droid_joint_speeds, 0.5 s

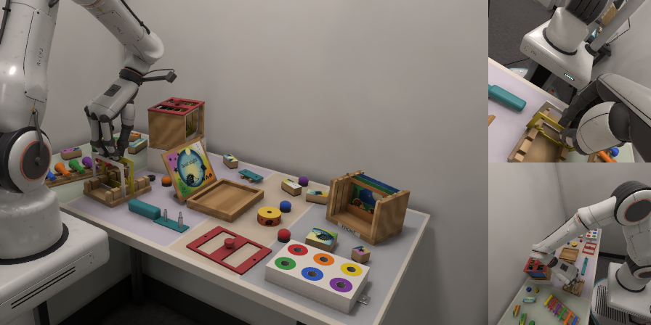R joints -15 19 106 -24 110 160, 423 118 121, 1 0 -100, -100 7 -1, 0, tips 21 58 176, 33 76 178, 8 76 177, -14 58 84, -31 58 76. Torso joints 471. Base. Camera -362 -746 581, 79 47 -39, 53 -85 5

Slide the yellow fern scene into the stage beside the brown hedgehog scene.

[0.10, -0.22, -0.07, -0.34, 0.48, -0.35, 1.00, -0.002, -0.002, 0.001, 0.000, 0.000, 0.000, 0.000, 0.000, 0.000, -0.001, 0.003, -0.004, -0.001, 0.002, -0.005, 0.000, 0.000, 0.000, 0.000]
